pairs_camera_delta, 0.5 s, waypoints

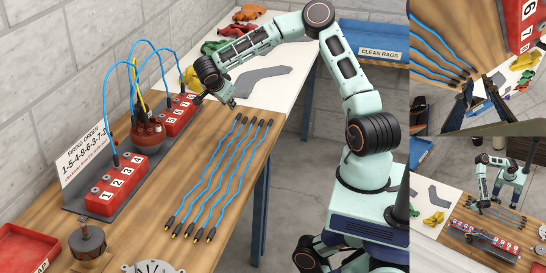R 83 -120 1621, 28 28 92, -76 -52 39, 26. Base. Camera 924, -2 -83 -56

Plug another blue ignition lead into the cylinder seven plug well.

position x=+39 y=+3 z=+49 rotation rx=+2.0 ry=-2.6 rz=-18.6 | base forward=+0 left=+0 turn_left=+0.0
